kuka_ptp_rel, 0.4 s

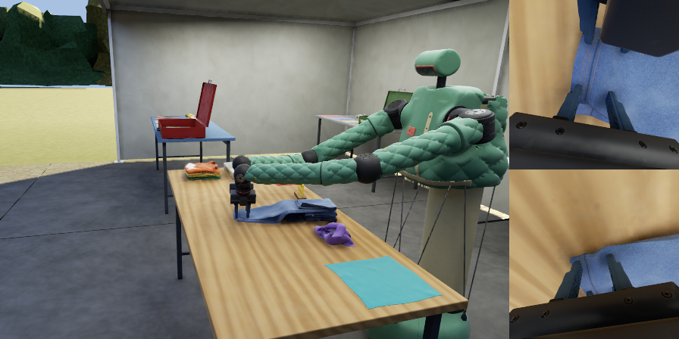R joints 56 21 -46 65 -123 91 131, 981 -158 19, 5 20 -98, -98 21 0, 41. L joints 74 5 -83 44 85 -77 -65, 1000 -77 19, -4 -21 -98, -98 21 0, 40. Torso joints 680. Base. Camera 1439 1424 644, -30 -92 -25, -95 30 3

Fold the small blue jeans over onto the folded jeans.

R: PTP_REL {A1 -0.44, A2 0.46, A3 -0.15, A4 1.34, A5 -0.18, A6 0.20, A7 0.63}
R: GRIP(28.2)
L: PTP_REL {A1 -0.10, A2 0.75, A3 -0.15, A4 1.76, A5 -0.36, A6 -0.21, A7 1.11}
L: GRIP(27.4)
